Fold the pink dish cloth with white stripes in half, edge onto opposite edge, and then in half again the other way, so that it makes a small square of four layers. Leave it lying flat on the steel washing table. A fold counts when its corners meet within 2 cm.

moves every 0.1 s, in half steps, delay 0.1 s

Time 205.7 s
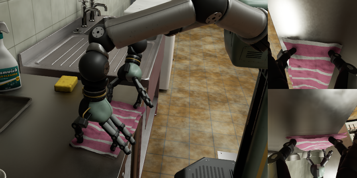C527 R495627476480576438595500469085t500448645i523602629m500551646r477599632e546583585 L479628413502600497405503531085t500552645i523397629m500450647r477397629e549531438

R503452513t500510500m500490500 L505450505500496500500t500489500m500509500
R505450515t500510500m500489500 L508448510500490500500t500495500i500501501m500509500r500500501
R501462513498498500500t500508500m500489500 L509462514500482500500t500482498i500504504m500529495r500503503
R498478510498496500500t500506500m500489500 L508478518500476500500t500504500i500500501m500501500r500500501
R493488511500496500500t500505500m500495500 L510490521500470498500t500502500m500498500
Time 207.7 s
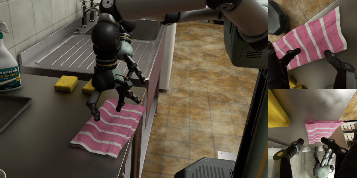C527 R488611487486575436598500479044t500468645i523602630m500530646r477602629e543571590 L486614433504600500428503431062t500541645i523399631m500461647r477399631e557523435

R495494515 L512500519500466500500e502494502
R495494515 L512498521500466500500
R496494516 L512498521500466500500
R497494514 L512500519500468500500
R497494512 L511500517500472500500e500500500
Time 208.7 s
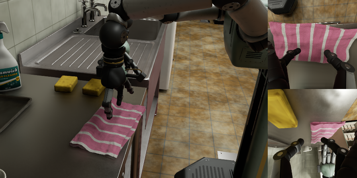C527 R484609492486575436598500479044t500468645i523602629m500530646r477603629e543570593 L490615441503600502470503405062t500541645i523399631m500461647r477399631e560521433

hold
hold
L502502500
L505518497500502500500
L508536492500504500500
L508548492
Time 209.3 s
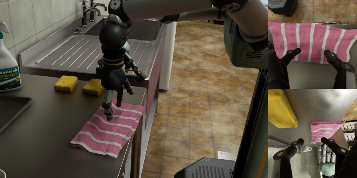C527 R485609492486575436598500479044t500468645i523602629m500530646r477603629e543570593 L490618440503600502469503405062t500541645i523399631m500461647r477399631e560523432

L505554495
L504546499
L504532501
L503520503
L506514501500502500500
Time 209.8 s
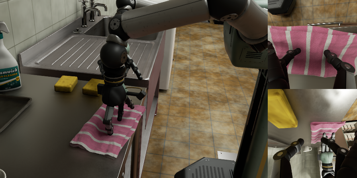C527 R485609492486575436598500479044t500468645i523602629m500530646r477603629e543570593 L491629439503600501469502405062t500541645i523399631m500461647r477399631e558528430

L504510501
L504508499
hold
L504508501m500499500
hold
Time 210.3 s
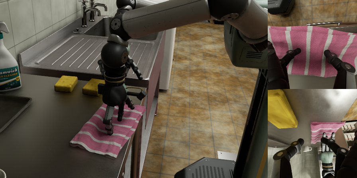C527 R485609492486575436598500479044t500468645i523602629m500530646r477603629e543570593 L491629439503600501468501405062t500541644i523399631m500461646r477399631e558528430

hold
L502506502502502498500t500499501
L492506506502510498500
L479506512502518498500
L467506517502526498500t500500501m500499501
L461506520504534499500
L463506520504536499500
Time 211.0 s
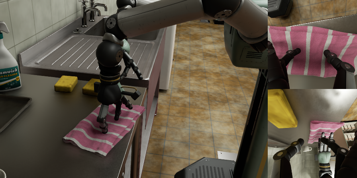C527 R485609492486575436598500478044t500468645i523602629m500530646r477603629e543570593 L486629441503600500457501410062t500540645i523399631m500461646r477399631e554527435

L467508521502536500500
L477508521502536500500
L483506521502536498500t500501501
L487506522502536498500
L488506524502538498500
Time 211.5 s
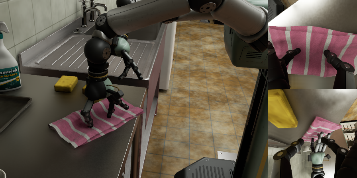C527 R485609492486575436598500479044t500468645i523602629m500530646r477603629e543570593 L476629446503600500428502431062t500540645i523399631m500461647r477399631e546526446

L490506524502538498500
L491506523500536498500
L495506521502536498500t500501500m500500499
L499506522502536498500
L507504522500536498500
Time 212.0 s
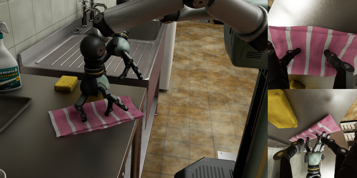C527 R485609493486575436598500479044t500468645i523602629m500530646r477603629e543570593 L473629452502600499409502459062t500541645i523399631m500461647r477399631e544524451

L513504523500538498500
L516504522500536498500
L518504520500536498500
L518504520500536498500t500499500m500499501
L516504520500536498500
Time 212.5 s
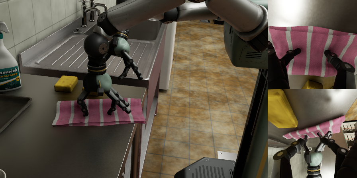C527 R485609492486575436598500479044t500468645i523602629m500530646r477603629e543570593 L475629457501600498400501492063t500542645i523399631m500462646r477399631e545520453

L516504520501534496500
L514506520500532498500t500498500
L513506515500526498500
L510506510500516498500
L507506506500508498500m500498500
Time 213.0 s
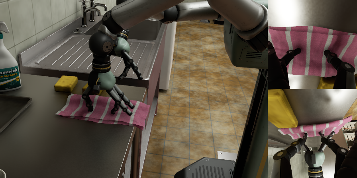C527 R485609492486575436598500479044t500468645i523602629m500530646r477603629e543570593 L478629461501600498402501519062t500541645i523399631m500462646r477399631e546518454

hold
hold
R501508488t500498500m500502500 Lm500498501
R496518470t500495500m500505500
R493524457502500500500t500492500m500508500
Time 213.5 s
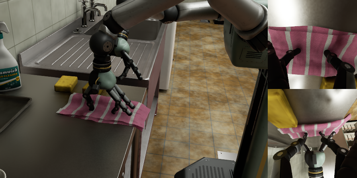C527 R484611490486575436598499479046t500467645i523602629m500531646r477603629e543569589 L478629462501600498402501521062t500541645i523399631m500461646r477399631e546518454

R493524457m500507500
R497524467t500495500
R497518475e511478461
R497516479e508460473 L506506501e495512497
R500526490500500500500e503476488
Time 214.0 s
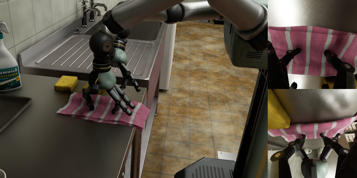C527 R482617480486576436598500479060t500460645i523602629m500538646r477603629e546563577 L478629462501600498402502521062t500540645i523399631m500461647r477399631e546518453

R503544503e500510498
R504546509500500500500e500526502
R504538511e497524503
R504522509
hold
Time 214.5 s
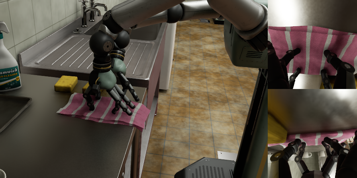C527 R482628481487576437598500479060t500460645i523602629m500538646r477603629e546567579 L478629462501600499402502521062t500540645i523399631m500460647r477399631e546519453

Lm500500501
Lt500500501
Rt500499500
Lm500499500
Lm500499500
R503500503 Lm500500499
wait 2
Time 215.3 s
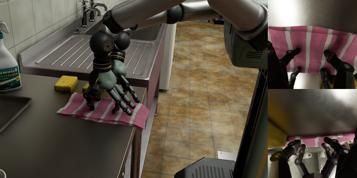C527 R482628481486576437598500479061t500459645i523602629m500538646r477603629e546567580 L478629462501600499402501521062t500540645i523399631m500461646r477399631e546518453

hold
R502502500 Lt500501500m500500501
R502504500
R502506498 Lm500501501
hold
hold
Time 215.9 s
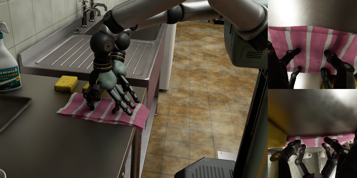C527 R482628480486576437598500479061t500460645i523602629m500539646r477603629e546567579 L478629462501600499402501521062t500541645i523399631m500461647r477399630e546519453

hold
Rt500499500
R504506501500502500500
Rm500501501
R502506500 Lt500500499
hold
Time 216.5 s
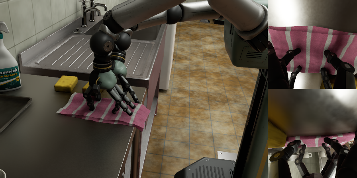C527 R482628480485576437598500478061t500459645i523602629m500539646r477603629e546567580 L478629462501600499402501521062t500541645i523399631m500461647r477399630e546519453

hold
R502506500502500500500 L504504501
hold
Lt500499501m500499500
R504506499500500500500 L502506500
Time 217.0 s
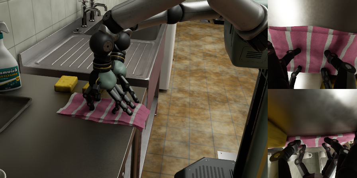C527 R482628480486576437598500478062t500459645i523602629m500539647r477603629e546567579 L478629462501600498402502521062t500541645i523399630m500461646r477399630e546519453

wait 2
R502506500m500499500 Lt500499500i500499499m500501500r500499499
R502508500t500504500m500496500 Lt500496500m500505500
Rt500505500m500495500 Lt500495500
Li500498498
Rt500505500m500495500 Lt500495500m500505500
Rt500505500m500495500 Lt500495500m500505500
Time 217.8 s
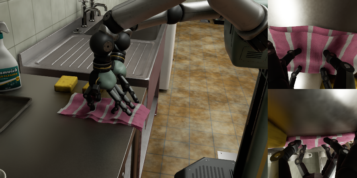C527 R482628480485576436598500478058t500461645i523602629m500537646r477603629e546567579 L478629462501600499402501521056t500538645i523400631m500464646r477399631e546519453

hold
R504508501t500505500m500495500 Lt500495500m500505500
Rm500495500
Rt500505500 Lt500495500m500504500
Rm500495500 Lm500504500
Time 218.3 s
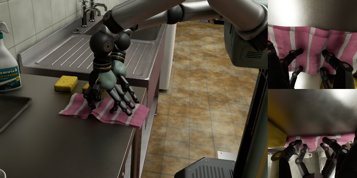C527 R482628480485576437598501478053t500463645i523602629m500534646r477603629e546567579 L478629462501600499402501521047t500534644i523400631m500469646r477399631e546519453

R504508501500498498500t500505500 Lt500496501m500504501
Rt500505500m500495500 Lt500496501m500504501
Rt500505500m500495500 Lt500496500m500504500
Rt500505500m500495500 Lt500495500m500505500
Rt500505500m500495500 Lt500495500m500505500
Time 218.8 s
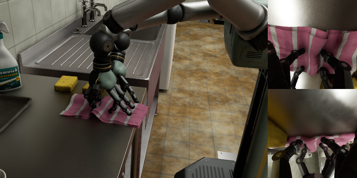C527 R482628480485576436598501479046t500465645i523602629m500529646r477603629e546567579 L478629462501600499402501521038t500530645i523400631m500474646r477399631e546519453

Rt500505500m500495500 Lt500495500m500504500
Rt500505500m500495500 Lt500495500m500504500
Rt500505500m500496500 Lt500495500m500504500
Rt500505500m500496500 Lm500504500
Rt500506500m500496501 Lt500496500m500504500
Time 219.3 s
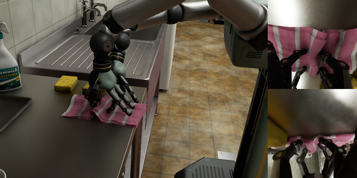C527 R482628480485576436598501478039t500466645i523602629m500523646r477603629e546567579 L478629462501600499402501521027t500525645i523400631m500480646r477400631e546519453

Rm500496501 Lt500496500m500504500
Rm500495500 Lm500504501
R506510499t500506500m500494500 Lt500496501
Rm500494500 Lm500504501
Rt500506500m500495500 Lt500496500m500504500
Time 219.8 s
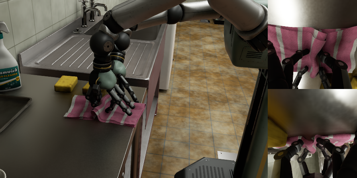C527 R482628480485576436598501478029t500470645i523602629m500516647r477603629e546567579 L478629462501600499402501521017t500520645i523400631m500486647r477400631e546519453

R508508500t500506500m500495500 Lt500495500m500505500
Rm500495500 Lm500505500
Rt500507499m500495500 Lt500496500m500504500
R506510499t500507499m500494500 Lt500496501m500504501
R506510499501500496500m500494500 Lm500504501
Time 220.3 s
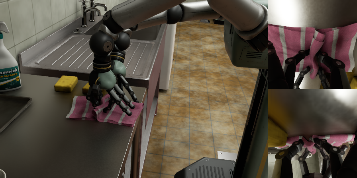C527 R481628480485576436598501478019t500473645i523602629m500510647r477603629e546567579 L478629462501600499402501521004t500514644i523400631m500493646r477400631e546519453

R508508500t500506500m500494500 Lt500497501m500504501
Rt500506500m500494500 L504506499t500496500m500505500
Rt500506500m500494500 Lt500499500m500506500
R508510500t500507499 Lt500495498i500498498m500507497
R508510500t500507499 Lt500491496i500501501m500513493r500501501
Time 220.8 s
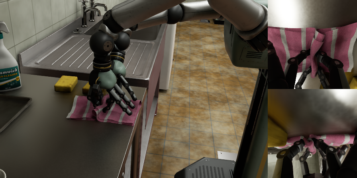C527 R482628480485576437598501478008t500476646i523602629m500502647r477603629e546567579 L478628462501600499402502521001t500514645i523400631m500495648r477400631e546519453

Rt500507499 L504506501t500487495i500505504m500518490r500505504
Rt500507499 Li500507506r500507506
Li500507506r500507506
Rt500507499 L504506499i500507505r500506505
hold
Lr500503502
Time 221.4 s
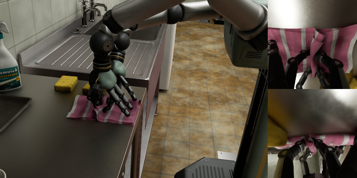C527 R481628480485576437598501478003t500480645i523602629m500501647r477603629e546567579 L478628462501600499402502521000t500513645i523410639m500495647r477408638e546519453

Rt500506499 Lr500502501
Lr500502501
Lr500503502
Rt500506499 Lr500504502
hold
hold
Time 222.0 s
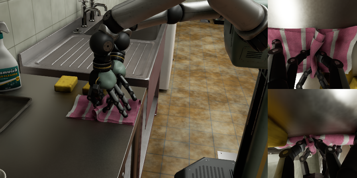C527 R481628480485576437598501478001t500482645i523602629m500501647r477603629e546567579 L478628462501600499402502521000t500513645i523414642m500495647r477416642e546519453

Rt500506499 L504508501r500503502
Lr500504502
Rt500506499 L504506499
Rt500507499 Lr500501500
Lr500501500
Lr500502501
Rt500507499 Lr500503501
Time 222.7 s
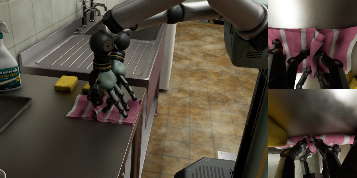C527 R481628480485576437598501478001t500483646i523602629m500502648r477603629e546567579 L478628462501600499402502521000t500513645i523414642m500495647r477420644e546519453

R508510500t500505498m500494497r500500501
Rt500509497i500497503m500488494r500497503
Rt500513495i500495504m500482491r500494505
Rt500514495i500494505m500481490r500494505
Ri500494505r500494505
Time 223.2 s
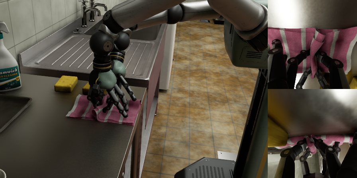C527 R481628480485576437598501478000t500484646i523600631m500502647r477599632e546567579 L478628462501600499402502521000t500513645i523414642m500495647r477422645e546519453

Ri500494505m500482490r500494505
Ri500494505r500493505
R508508500i500494505r500493505 L504504501
R508506500i500494505r500493504 L504502501e492514498
R506504499i500494505r500493504 L504500501e493516494
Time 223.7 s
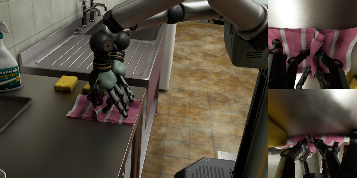C527 R482628480486576437598500478000t500484646i523597634m500502647r477591638e546567578 L478628462501600499402502521000t500513645i523414642m500495647r477422645e546518453

R506502499i500493505r500494503 L504498499e493514494
R506500499i500492505r500494503 L504496499e495510497
R504496501i500493505r500495503 L504492501e494508499
R504488501r500495502 L502486502e496506499
R504480501i500493504 L502478502e498502500
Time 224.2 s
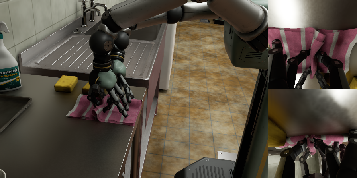C527 R482627480487577437598499479000t500484646i523593637m500502648r477581644e546566578 L478628462502600499402502521000t500513645i523414642m500495647r477422645e546521450

R504474501t500512495i500495503m500484491 L502472502e498504498
R504470501t500508497i500496502m500489495r500499501 L504470501e499506496
R506472501t500507497i500496502m500490495r500502499 L504474501e498502500
R506478501i500497501r500503499 L502478502e497498505
R503486503i500498501r500504498 L502486502
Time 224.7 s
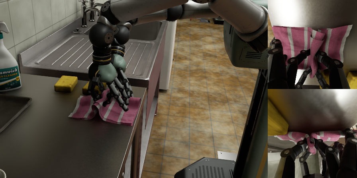C527 R482621480486576437598500478000t500484646i523585642m500502648r477579645e546562579 L478621461502600499402502521000t500513645i523414642m500495647r477422645e548520449

R503492503r500504498 L503492503
hold
R503498503r500502499
Ri500501500
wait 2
Ri500501499
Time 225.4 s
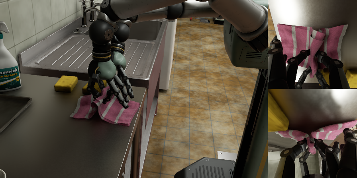C527 R482619480486576437598500478000t500484646i523585642m500502647r477584642e546562579 L478620462502600499402502521000t500513645i523414642m500495647r477422645e548519449

R505498503i500502499
hold
R505498503i500500499
Ri500501499
Ri500501499
Ri500499501
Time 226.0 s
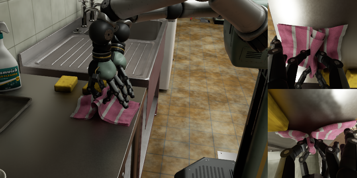C527 R482619480486576437598500478000t500484646i523587641m500502647r477584642e546562579 L478620462502600499402502521000t500513645i523414642m500495647r477422645e548519449

hold
R502484502501500504500 L500486502499500504500
R497466503502500509500i500499500 L493466503500500508500
R488446506503498515500i500501499 L484444507503500515500e518488486
R477430509504498519500i500500499 L475428509503500521500e522494474
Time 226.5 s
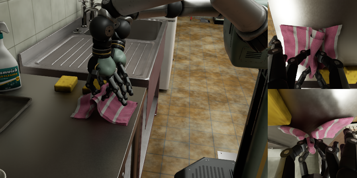C527 R480613480482576438598506479000t500484646i523584642m500502647r477584642e545558580 L476613462496600499402496521000t500513645i523413642m500495647r477422645e551517447

R469424509503500523500 L467422509504500526500e523492479
R463424510503500525500i500499500 L463424510504500526500e519488488
R460438514504500526500 L460438514505500524500
R458454513504500526500 L458454513505500524500
R454472512506500528500 L454470512506500528500
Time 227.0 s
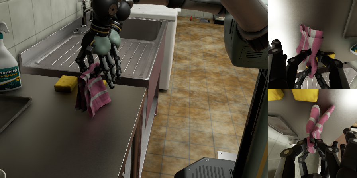C527 R470597482467573440594527480000t500484646i523584642m500502647r477584642e546549580 L466597464476597503405476521000t500513645i523413642m500495647r477422645e556514443

R450484513507500532500 L448482513508500530500
R450490513505500532500 L450490513508500530500
R454492514504500530500 L456492515506500528500
R466494513503500523500 L467492511505500522500
R479494510502500517500 L478494507505500515500
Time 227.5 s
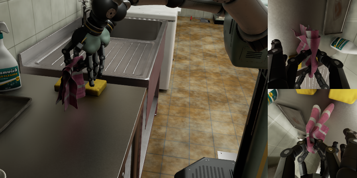C527 R455593485447564444583554483000t500484646i523584642m500502647r477584642e546549581 L450593468450586509416449518000t500513645i523413641m500495647r477422645e558518437

R490496506502500511500 L490496506502500509500
L499496504
hold
Li500498499
hold
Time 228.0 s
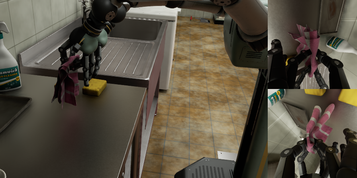C527 R453592486444562444580558483000t500484646i523584642m500502647r477584642e546549582 L449593468447584510418446518000t500513645i523413641m500495647r477422645e558519437

hold
hold
hold
hold
hold
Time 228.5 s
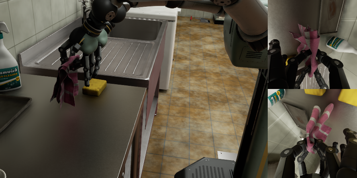C527 R453593486444562444580558483000t500484646i523584642m500502647r477584642e546549582 L449593468447584510418446518000t500513645i523411640m500495647r477422645e558519437

hold
hold
hold
hold
hold
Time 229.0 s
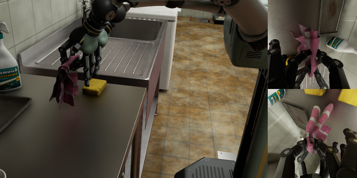C527 R453593486444562444580558483000t500484646i523584642m500502647r477584642e546549582 L449593468447584510418446518000t500513645i523411640m500495647r477422645e558519437

hold
hold
hold
R516508500497500493500 L515508499499500494500
R530518496497500485500 L528520496497500487500
